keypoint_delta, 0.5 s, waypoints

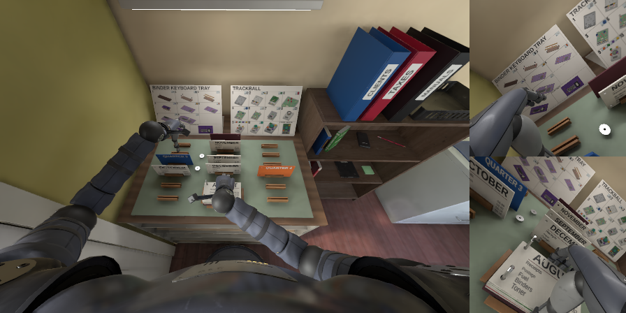R -58 661 283, -2 100 5, -3 -5 100, 87, tips 15 -9 124, 21 93 126, 4 93 125, -12 93 121, -28 89 109. L -253 542 497, 0 99 17, -1 17 -99, 96, tips 16 19 119, 21 -110 122, 4 -113 121, -13 -113 118, -28 -109 99. Base. Head 0 54. Camera 716, 0 81 58, 100 0 0

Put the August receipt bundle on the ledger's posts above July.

R500493500500499495499499506t500497499i500503500m500504500r500503500l500503499 L500500500t499500500i500495497m500500500r500499500l499497498 B500500500
